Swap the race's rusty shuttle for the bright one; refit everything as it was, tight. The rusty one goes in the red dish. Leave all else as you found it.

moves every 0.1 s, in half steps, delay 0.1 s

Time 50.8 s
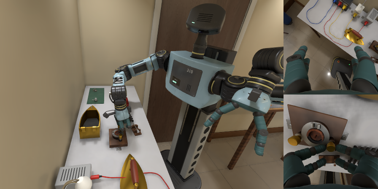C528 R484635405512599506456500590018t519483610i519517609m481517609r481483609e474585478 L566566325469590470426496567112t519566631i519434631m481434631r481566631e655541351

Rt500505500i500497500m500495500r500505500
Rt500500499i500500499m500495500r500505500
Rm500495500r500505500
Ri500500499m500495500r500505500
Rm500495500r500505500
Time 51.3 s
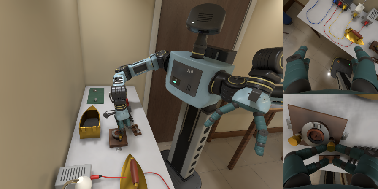C528 R484635405512599506456500590016t519485609i519517609m481511609r481489609e474585478 L566566325469590470426496567112t519566631i519434631m481434631r481566631e655541351

Rm500495500r500505500
Rt500504497i500494496m500495496r500505496
Rt500513491i500482486m500485485r500515485
Rt500518483i500475473m500478472r500522472
R499498502t500518482i500474470m500478471r500522471
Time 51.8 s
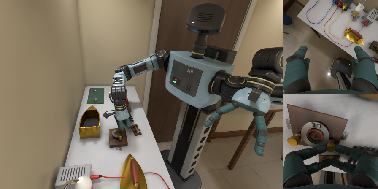C528 R484636405512599506456500590011t519487608i519514608m481505607r481495607e474585478 L566566325469590470426496567112t519566631i519434631m481434631r481566631e655541351

Rt500519482i500474470m500478472r500522472
Rt500518483m500478473r500522473
R499496502499498502500i500475471
R497496505498486500500
R496496507498468500500
R494496510500446500500
R490496511500426500500
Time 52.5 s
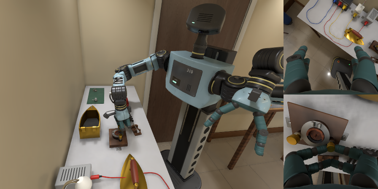C528 R484636405512599506451500587010t519487607i519513608m481504606r481496606e474585478 L566566325469590470426496567112t519566631i519434631m481434631r481566631e655541351

R486496511500400500500e492476494
R480496513498376500500e490472494
R478496509498360500500e490470494
R475496506498352500500e491472496
R473496500500350500500e491472496
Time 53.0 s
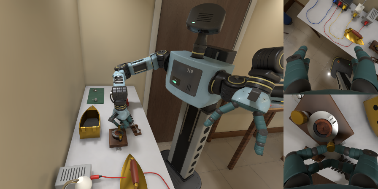C528 R481636408505599512407500537010t519487607i519513608m481504606r481496606e473581477 L566566325469590470426496567112t519566631i519434631m481434631r481566631e655541351

R474496496500348502500e491472496
R477496491500348502500e492474500
R480496486500348500500e493476497
R485496481500350500500e494476499
R489496478500350500500e494478501
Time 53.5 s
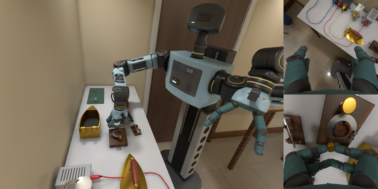C528 R475636407492599510421500439010t519487607i519513608m481504606r481496606e471576477 L566566325469590470426497567112t519566631i519434631m481434631r481566631e655541351

R495496477500348500500e493476506
R498496476500348500500
R505496476500348500500
R511496477498348500500
R516496480498348500500
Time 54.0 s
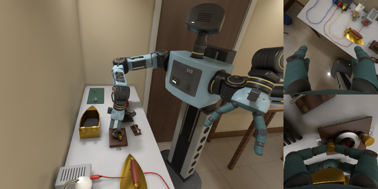C528 R473636402487599499512500401010t519487607i519513608m481504606r481496606e470572478 L566566325469590470426497567112t519566631i519434631m481434631r481566631e656541351

R519496483498348500500
R523496486500348502500e497488505
R525496492500350502500e497484503
R528496498500350500500e498486499
R527496502500350500500e498490500
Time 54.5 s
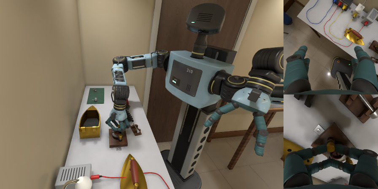C528 R476636397495599488591500459010t519487607i519513608m481504606r481496606e469570479 L566566325469590470426496567112t519566631i519434631m481434631r481566631e656541351

R527496508498348500500e498490500
R526496513498348500500t500515488i500478479m500482481r500518481
R523496517500348500500t500505496i500491494m500493494r500507494
R517496521500364500500t500499500i500501500m500501500r500499500
R507498511500440500500t500497500i500503500m500503500r500497500
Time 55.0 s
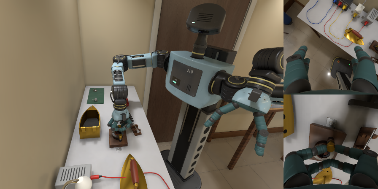C528 R482636398507599489582500558011t519487607i519514608m481505606r481495606e469568479 L566566325469590470426496567112t519566631i519434631m481434631r481566631e656541351

R496498501500530500500t500496499i500505499m500504499r500496499
R488498493500602500500t500494500i500507500m500511501r500489501e499500506
R483498490498634500500t500494501m500511502r500489502e499500506
R478500493498646500500t500499501i500501501e500500500
R477500497498648500500t500501501m500505501r500495501e500504502
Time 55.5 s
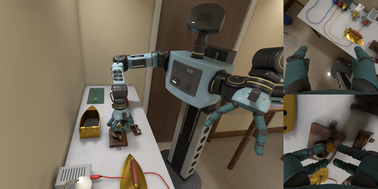C528 R481635398506599489587500549026t519479608i519521608m481515608r481485608e469569479 L566566325469590470426496567112t519566631i519434631m481434631r481566631e655541351

R476500502500650498500e501506498
R477498505500650498500e501506498
R478498511500650500500
R481500517500648500500
R484500520500648500500
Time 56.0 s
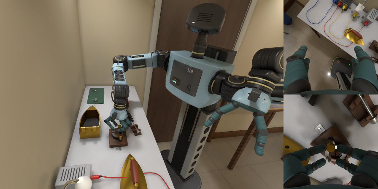C528 R476635398494599489587500450024t519480609i519520609m481519608r481481608e469570479 L566566325469590470426496567112t519566631i519434631m481434631r481566631e656541351

R489498523498648500500
R493498524500650500500e504512491
R498500527500650500500e504512491
R502500526500650500500e504512491
R506500527500648500500e504516493
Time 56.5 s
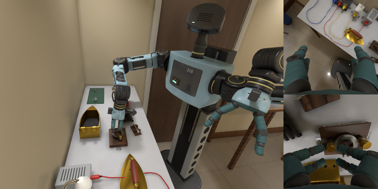C528 R474635402487599499503500400024t519480609i519520609m481519608r481481608e470572478 L566566325469590470426496567112t519566631i519434631m481434631r481566631e656541351

R512500524500648500500e506520492
R515498521500648500500e507522494
R521500518500650500500e507522494
R522498513500650500500
R525500509500650500500
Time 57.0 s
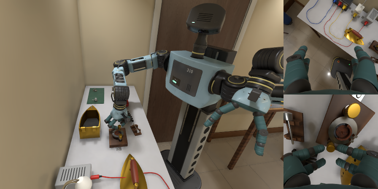C528 R476635407493599510416500446024t519480609i519520609m481519608r481481608e471576477 L566566325469590470426496567112t519566631i519434631m481434631r481566631e655541351

R526500504502648500500
R525500500502648500500
R523498495500648500500t500505500i500495500m500496500r500504500e509524502
R520498489500650500500e508520506
R518500488500642500500t500505500i500495500m500496500r500504500
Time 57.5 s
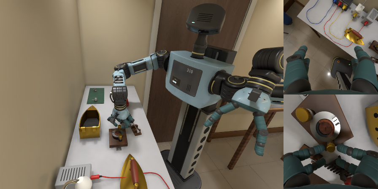C528 R481635407506599512410500544022t519481609i519519609m481519608r481481608e473582477 L566566325469590470426496567112t519566631i519434631m481434631r481566631e655541351

R512500491500604500500t500505500m500496500r500504500
Rt500499500i500501500m500496501r500504501
Rt500499500m500496501r500504501
R500500502t500509494i500487491m500490492r500511492
Rt500517486i500477479m500481480r500519480
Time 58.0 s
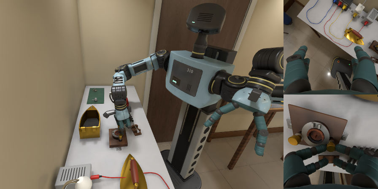C528 R484635405511599506456500590017t519484609i519517609m481513609r481487609e474584478 L566566325469590470426496567112t519566631i519434631m481434631r481566631e656541351

Rt500519481i500474471m500479474r500521474
R497498505500476500500t500516485i500477477m500486487r500513487
R492496510500432500500t500516487i500477479m500487491r500512491
R485496516498390500500t500516488i500478480m500488492r500511492
R481496517498364500500t500515489i500478481
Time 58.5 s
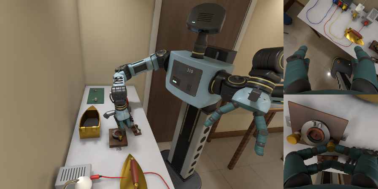C528 R483636405511599507447500585010t519487607i519514608m481505602r481495602e474584478 L566566325469590470426496567112t519566631i519434631m481434631r481566631e655541351

R478498513500354500500i500479482m500489491r500511491e488470494
R475498508500350500500t500514490i500480484m500490492r500510492e488468494
R474498504500350500500t500513490i500481484m500491492e489468496
R475498498500350500500t500513491i500481485m500492493r500509493
R476498493500350500500i500482486m500492494r500508494
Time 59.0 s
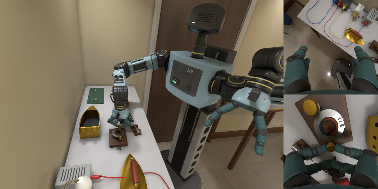C528 R479636408501599513400500505011t519487608i519514608m481505604r481495604e472579477 L566566325469590470426496567112t519566631i519434631m481434631r481566631e655541351

R479498489500348502500t500512492m500493494
R482498484500348502500i500483487
R485498481500348502500m500493494r500507494e494476499
R491498478500348502500e493474504
R496498476500348502500t500511492e494476501
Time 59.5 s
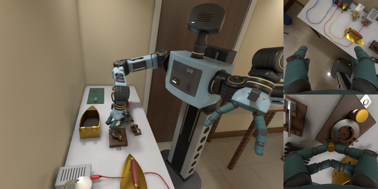C528 R474635406489599507444500417011t519487608i519514608m481505604r481494604e470575477 L566566325469590470426497567112t519566631i519434631m481434631r481566631e655541351

R500498475500348500500e495480505
R507498476500350500500e496484507
R511498479500350500500e496484507
R516498482499350502500
R521498485499348502500i500483488m500494495r500507495
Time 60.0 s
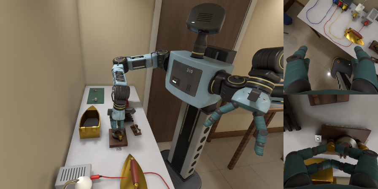C528 R474635400489599495542500409011t519487608i519514608m481505604r481494604e469571479 L566566325469590470426496567112t519566631i519434631m481434631r481566631e656541351

R524498488499348502500
R525498494500348500500
R526498498500348500500
R528498504500350500500e498488500
R527498510498350500500
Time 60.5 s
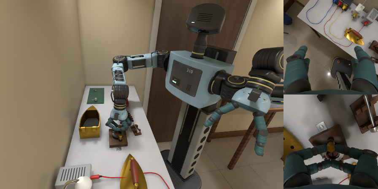C528 R478635397499599487599500490011t519487608i519514609m481505604r481494604e469570479 L566566325469590470426496567112t519566631i519434631m481434631r481566631e656541351

R524498515498350500500t500506496i500491494m500497497r500503497
R521498520498348500500t500501500i500501500m500499500r500500499
R512498516498398500500t500498500i500502500m500502500r500498500
R501500506500486500500t500496500i500504500m500504500r500496500
R493500496500570500500t500494499i500506499m500510501r500491501e499498504
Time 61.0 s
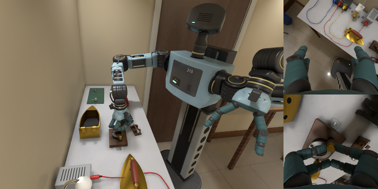C528 R483635399510599492563500577015t519485609i519516609m481506605r481493605e469568479 L566566325469590470426496567112t519566631i519434631m481434631r481566631e656541351

R485500489500620500500t500494500i500506500m500510503r500491503
R479498490500640500500t500498500i500501500m500509503r500492503
R476498493500646500500m500505503r500495503
R475498500498650500500m500503502e500504502
R477500505498650500500t500501500r500498501e501502496
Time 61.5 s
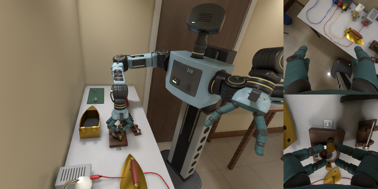C528 R480635397503599488598500521025t519479609i519520609m481517608r481483608e469569479 L566566325469590470426496567112t519566631i519434631m481434631r481566631e655541351

R478500509498650500500
R481500515500650500500
R484498518500650500500m500501500
R487498522500648500500
R491498523498648500500e504510489
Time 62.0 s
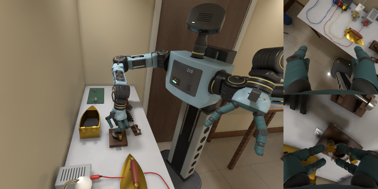C528 R475635399490599491568500426023t519480609i519519609m481519609r481481609e469570479 L566566325469590470426496567112t519566631i519434631m481434631r481566631e655541351

R496500526500648500500e504512491
R500500527500650500500e504512491
R504500526500650500500e506516488
R508500525500650500500e506518490
R514500523500648500500e506520492
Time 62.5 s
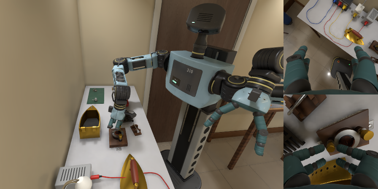C528 R474635404488599504472500404023t519480609i519519609m481520609r481481609e470573477 L566566325469590470426496567112t519566631i519434631m481434631r481566631e655541351

R519498518500648500500e507522494
R522498515500648500500e507524496
R523498511500650500500e508524498
R524500507500650500500e508526500
R525500500500650500500e507524503
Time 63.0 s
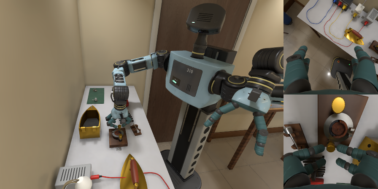C528 R478635407497599512403500474023t519480609i519519609m481520609r481481609e471577477 L566566325469590470426496567112t519566631i519434631m481434631r481566631e656541351

R524500496500648500500
R523500493500648500500t500505500i500495500m500495500r500504500
R520500487500648500500
R516500488500624500500t500505500i500495500m500495500r500504500
R508498492500582500500i500501500m500495500r500504500
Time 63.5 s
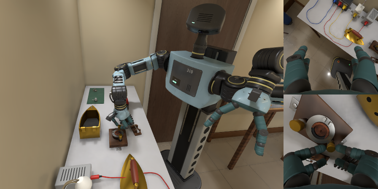C528 R482635406509599509428500569016t519484609i519516609m481516609r481483609e473582478 L566566325469590470426496567112t519566631i519434631m481434631r481566631e655541351

Rt500499500i500501500m500495500r500504501
Rt500501499i500499499m500500499r500500501
R501500504t500509493i500485490m500489491r500511491
R501500504t500516486i500476478m500481480r500520479
R501500504500492500500t500519482i500474471m500478475r500522474
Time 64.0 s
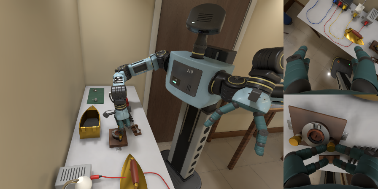C528 R483635405512599505457500590013t519486608i519515609m481510607r481489608e474585478 L566566325469590470426496567112t519566631i519434631m481434631r481566631e655541351

R496498509500454500500t500517484i500476474m500485486r500515485e495486497
R491496514500410500500t500517486i500476477m500486490r500514489e492478494
R485496516500374500500t500516487i500477478m500487491r500513490e490472494
R481498515498358500500t500516488i500478479e492476494
R478498511498352500500t500515489i500478480m500488490e492474494
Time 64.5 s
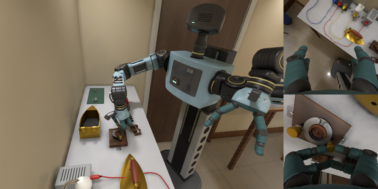C528 R482635406509599510427500568010t519487607i519513608m481504603r481495603e473582477 L566566325469590470426496567112t519566631i519434631m481434631r481566631e655541351

R477498507500352500500i500479481m500489490r500512489e493474496
R476498502500352500500t500514490i500480483m500490491r500511490e493474496
R477498497500352500500m500490492r500510491e492474500
R478498493500350500500t500513491i500481484m500491493r500510492
R479498489500350500500i500481485
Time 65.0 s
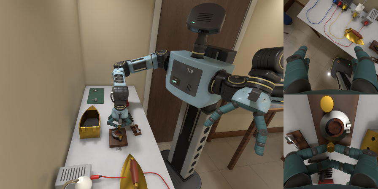C528 R478635407497599512404500474011t519487608i519514608m481504603r481494604e471577477 L566566325469590470426496567112t519566631i519434631m481434631r481566631e656541351

R484498483500350502500i500482485m500492493r500509492
R487498480500352502500t500512491r500509492
R493498479500352500500t500512492i500482486e494478508
R497498478500352500500e494478508
R503498477500350500500m500492494r500508493e494476508
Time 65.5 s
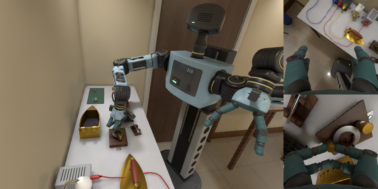C528 R474635404487599503473500404011t519487608i519514608m481504604r481494604e470573477 L566566325469590470426496567112t519566631i519434631m481434631r481566631e655541351

R507498478500350500500i500483486
R512498481500350500500m500493494
R516498482500352500500
R520498487498352500500
R522498491498352500500
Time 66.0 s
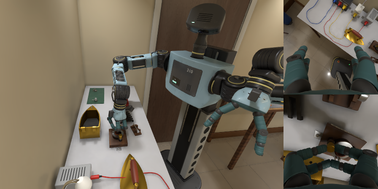C528 R475635399491599491569500427011t519487608i519514608m481505604r481494604e469570479 L566566325469590470426496567112t519566631i519434631m481434631r481566631e655541351

R526498496498350500500e498490500
R527498500500350502500e498488500
R526498506500350502500e499492496
R525498511500352500500t500509495i500487491m500495496r500506496e500494498
R522498515500352500500t500503498i500495497m500498498r500502498e500496498
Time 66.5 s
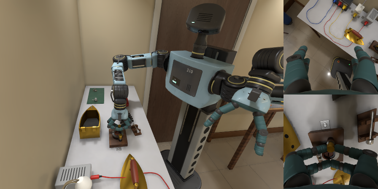C528 R480635397503599488598500521011t519487608i519514608m481505604r481494604e469568479 L566566325469590470426496567112t519566631i519434631m481434631r481566631e656541351

R518498516498366500500t500499500i500501500m500501500r500499500e500494492
R508500508498442500500t500497500i500503500m500503500r500497500
R498500499500530500500t500495500i500505500m500505500r500495500
R488500491500602500500t500494500i500506500m500510503r500491502
R481500490500634500500t500496500i500504500m500510504r500491503
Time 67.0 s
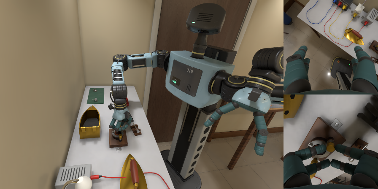C528 R483635399510599491565500576018t519483609i519517609m481508604r481491605e469568479 L566566325469590470426496567112t519566631i519434631m481434631r481566631e656541351

R478498493500646500500t500499500i500501500m500508503r500493503e499502506
R477498497498648500500t500501500i500499500m500505502r500495502e500500500
R476498502498650500500
R477498507498650500500m500502501
R478500511500650498500r500499501
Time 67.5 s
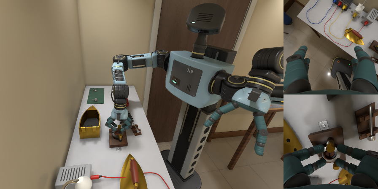C528 R478635397498599487599500490024t519480609i519520609m481518608r481481608e469568479 L566566325469590470426496567112t519566631i519434631m481434631r481566631e655541351

R481500517500650498500e503508493
R484500520500648500500e502506491
R487498524500648500500
R493498524500648500500
R498498525500650500500
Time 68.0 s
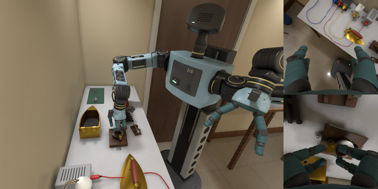C528 R474635400488599495543500410023t519480609i519520609m481519609r481480609e469570478 L566566325469590470426496567112t519566631i519434631m481434631r481566631e655541351

R504500526500650500500
R506500525500650500500e504514493
R512500524500648500500
R515500521500648500500
R521500518500648500500
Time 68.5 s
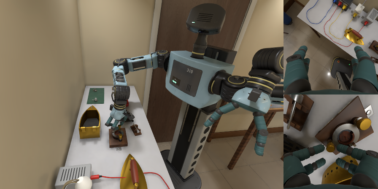C528 R475635405490599507444500417023t519480609i519520609m481519609r481480609e470574477 L566566325469590470426496567112t519566631i519434631m481434631r481566631e655541351

R522500515500650500500
R525500509500650500500e507522496
R524500505502650500500e506520501
R524498498502648500500e506520501
R523498495500648500500t500505500i500495500m500495500r500505500e507522504
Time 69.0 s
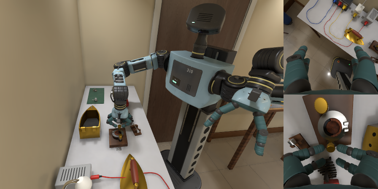C528 R479635407501599512400500505023t519480609i519520609m481519609r481480609e472578477 L566566325469590470426496567112t519566631i519434631m481434631r481566631e655541351

R520498489500648500500e508524506
R518500488500642500500t500505500i500495500m500495500r500505500e508524508
R512500491500604500500t500505500m500495500r500505500
R507500496500560500500t500501500i500499500m500499500r500501500
Rt500508493i500487490m500489491r500512491
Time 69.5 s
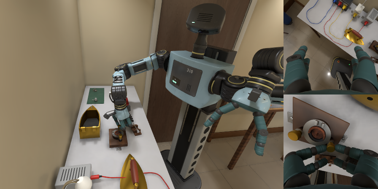C528 R483635405511599507448500585014t519485609i519516610m481514609r481486609e473583478 L566566325469590470426496567112t519566631i519434631m481434631r481566631e655541351

Rt500515486i500477478m500480480r500520480
Rt500517483i500475472m500479476r500522475
Rt500515486i500477476m500487488r500514487
R497496505500474500500t500516487i500477478m500487491r500513490
R493496512500432500500t500515488i500478479m500488492r500512491
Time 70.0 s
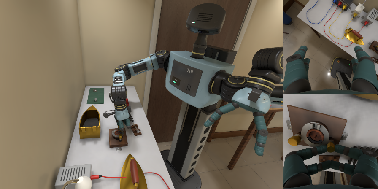C528 R484635405512599506457500590010t519487607i519513608m481504601r481495602e473584478 L566566325469590470426496567112t519566631i519434631m481434631r481566631e655541351

R487496515498390500500
R483496516498364500500t500514490i500478481r500512490e490472494
R478496513498354500500i500479482m500489491
R478496509500352500500r500511490
R476498504500352500500t500513490i500480483m500490492r500511491
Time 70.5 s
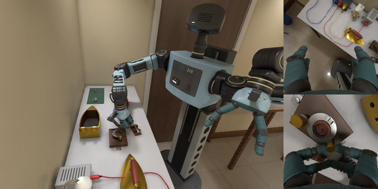C528 R481635407505599511410500543011t519487608i519513609m481505603r481495604e472580477 L566566325469590470426496567112t519566631i519434631m481434631r481566631e655541351

R477498499500352500500t500513491i500481484m500491493r500510492
R478498495500352500500r500509492e492474502
R479498490500350500500t500512491m500492493r500509492e492472500
R482498486500350500500i500482485r500509493
R486498483500350500500t500512492m500492494
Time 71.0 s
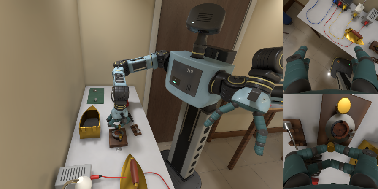C528 R476635407493599511416500445011t519486608i519514609m481505604r481495604e471575477 L566566325469590470426496567112t519566631i519434631m481434631r481566631e655541351

R491498479500352500500
R495498479500352502500i500482486
R501498477500352500500r500508493e495480505
R505498478500350500500e496482507
R510498479500350500500e496482507
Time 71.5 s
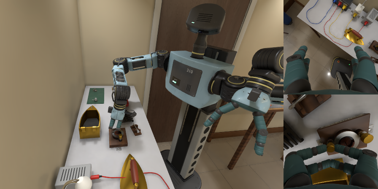C528 R474635402487599500503500400011t519486608i519514609m481505604r481495605e470572478 L566566325469590470426496567112t519566631i519434631m481434631r481566631e655541351

R514498482498350500500e496486509
R519498485498352500500e497490507
R522498489498352500500t500511493i500483487m500493495r500508494e497490507
R523498495500352500500
R524498498500350502500
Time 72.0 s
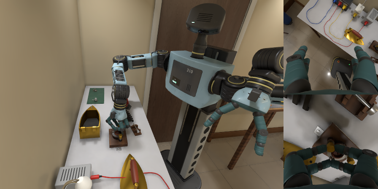C528 R476635398494599489587500451011t519486608i519514609m481505604r481494605e469569479 L566566325469590470426496567112t519566631i519434631m481434631r481566631e656541351

R525498502499350502500
R525498509498350500500r500507494
R522498513498352500500e500496498
R520498516500352500500i500484487e500492492
R516498517500376500500e500492492
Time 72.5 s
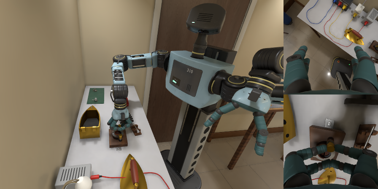C528 R481635398506599489587500550011t519486608i519514609m481505604r481494605e469568480 L566566325469590470426496567112t519566631i519434631m481434631r481566631e656541351

R509496512500418500500
R504492507
R501488504
hold
R500492502
